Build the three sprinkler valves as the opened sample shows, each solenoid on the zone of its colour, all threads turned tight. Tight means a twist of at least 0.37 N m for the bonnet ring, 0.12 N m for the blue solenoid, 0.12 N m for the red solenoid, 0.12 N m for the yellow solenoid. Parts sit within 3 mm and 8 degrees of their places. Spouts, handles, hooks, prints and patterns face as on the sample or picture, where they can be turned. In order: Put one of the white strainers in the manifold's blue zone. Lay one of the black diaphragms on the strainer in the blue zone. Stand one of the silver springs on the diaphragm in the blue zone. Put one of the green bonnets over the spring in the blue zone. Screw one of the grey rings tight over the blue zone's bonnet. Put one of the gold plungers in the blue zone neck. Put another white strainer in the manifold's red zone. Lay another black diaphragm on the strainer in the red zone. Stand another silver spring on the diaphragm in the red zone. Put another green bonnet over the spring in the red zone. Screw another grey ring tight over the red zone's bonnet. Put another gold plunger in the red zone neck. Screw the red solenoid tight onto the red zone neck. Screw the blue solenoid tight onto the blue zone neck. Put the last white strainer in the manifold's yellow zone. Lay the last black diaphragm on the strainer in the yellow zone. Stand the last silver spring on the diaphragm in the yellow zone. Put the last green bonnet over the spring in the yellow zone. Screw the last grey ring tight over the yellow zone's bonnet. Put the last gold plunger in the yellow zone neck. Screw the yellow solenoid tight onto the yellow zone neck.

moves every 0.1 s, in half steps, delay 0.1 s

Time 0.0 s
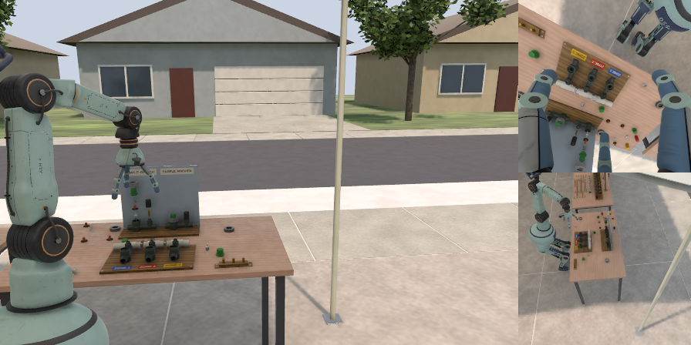C514 R390594588500600500400500497142t500418647i571541647m429541647e352510512

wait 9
Rt500501500i499500500m501500500
R502502503500502500500t500512500i490494500m510494500
R506508505500506500500
R516518513500514500500t500511500i491495500m509495500
R529530524500518500500t500507499i491495499m509495499
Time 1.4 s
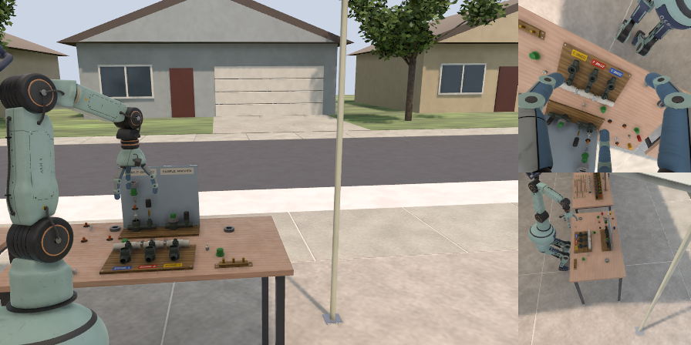C514 R392596589500600500400500500126t500429647i562535647m438535647e353510513

R544546535500526500500t500506500i491495500m509495500
R554558545499532498500t500505500i491495500m509495500
R562566549499538498500t500506500i490494500m510494500
R564570552502546499500t500507500i490494500m510494500
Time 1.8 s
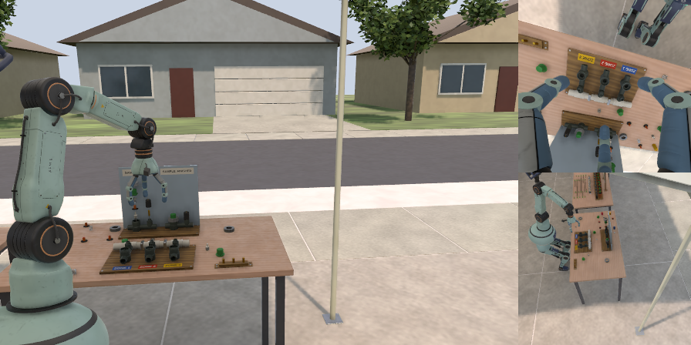C514 R402607597500600499402500522107t500436647i552530647m448530647e359513524

R566570554502552499500t500508500i490494500m510494500
R567570553502558499500t500508500i490494500m510494500
R568574554502566499500t500508500i490494500m510494500
R567572553502570499500t500508500i490494500m510494500
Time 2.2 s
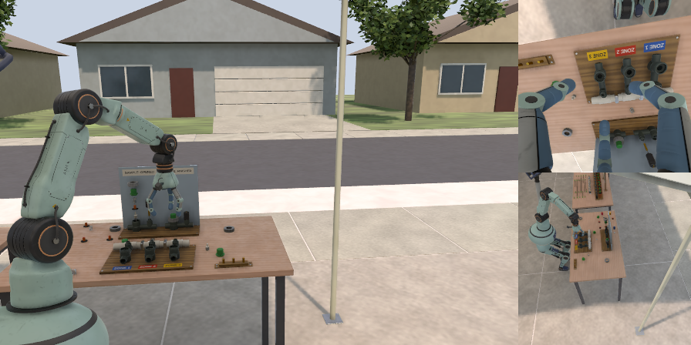C514 R418624610499600499423500564079t500447647i539522647m461522647e374524545

R568572554502568499500t500508500i489494500m511494500
R567572556502564499500t500511500i489494500m511494500
R566572554500556497500t500512500i489494500m511494500
R564572552500548497500t500512500i489494500m511494500
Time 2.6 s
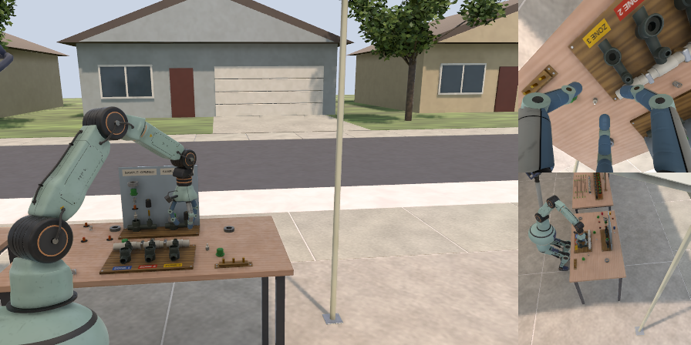C514 R431639620499600499458500591056t500457647i528516647m472516647e383534556

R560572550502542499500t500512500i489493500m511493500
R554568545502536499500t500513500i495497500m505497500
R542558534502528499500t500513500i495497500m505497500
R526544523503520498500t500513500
